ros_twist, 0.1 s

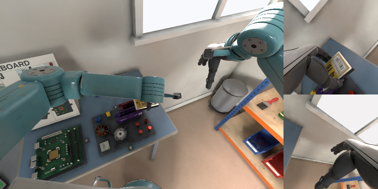R 489 -180 270, 0 0 -100, 100 0 0, 96, tips 15 -12 123, 21 106 124, 4 106 125. L 462 22 114, 0 0 -100, -94 -34 1, 64, tips 15 -8 124, 21 -87 125, 4 -88 125. Base. Head 6 52. Camera 130 7 577, 62 6 -78, 10 -100 0

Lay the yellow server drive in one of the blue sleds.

right_twist: {linear: {x: 0.000, y: 0.000, z: 0.000}, angular: {x: 0.00, y: 0.00, z: 0.00}}
right_gripper: {position: 0.096}
right_thumb: {thumb_x: 0.000, thumb_y: 0.000, thumb_z: 0.000}
right_index: {index_x: 0.000, index_y: 0.000, index_z: 0.000}
right_middle: {middle_x: 0.000, middle_y: 0.000, middle_z: 0.000}
left_twist: {linear: {x: 0.111, y: 0.209, z: -0.034}, angular: {x: 0.00, y: 0.01, z: 0.09}}
left_gripper: {position: 0.049}
left_thumb: {thumb_x: 0.000, thumb_y: 0.000, thumb_z: 0.000}
left_index: {index_x: 0.000, index_y: 0.000, index_z: 0.000}
left_middle: {middle_x: 0.000, middle_y: 0.000, middle_z: 0.000}
cmd_vel: {linear: {x: 0.000, y: 0.000}, angular: {z: 0.00}}
head: {pan: 0.00, tilt: 0.00}
